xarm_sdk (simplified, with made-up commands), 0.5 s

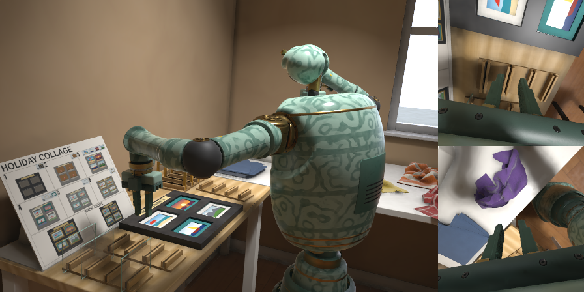R 322 -370 306, -1 1 -100, -96 29 1, 26. L 323 511 109, -7 -2 -100, -94 -33 7, 26. Base. Camera -608 1219 605, 65 -72 -24, -73 -68 6
right.set_servo_cartesian([321.5, -370.1, 305.9, 179.4, 0.2, -106.9])
right.set_gripper_position(199)
left.set_servo_cartesian([322.9, 511.3, 108.6, 175.8, 0.2, -70.6])
left.set_gripper_position(199)
base.move(0.0, 0.0, 0.0)

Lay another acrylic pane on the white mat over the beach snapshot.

right.set_servo_cartesian([321.4, -370.2, 305.6, 179.4, 0.2, -106.9])
left.set_servo_cartesian([296.2, 639.1, 131.2, 178.7, 1.0, -70.5])
base.move(-0.1, 0.1, 0.0)
